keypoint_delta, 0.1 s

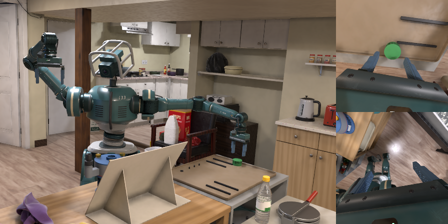R -584 185 1695, 0 100 0, -100 0 -8, 110. L 445 572 1916, 0 100 -1, -64 1 77, 68. Base. Camera 652, 1 18 98, 100 -5 0

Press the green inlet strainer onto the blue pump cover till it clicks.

R500500500 L500516499500500500501500500
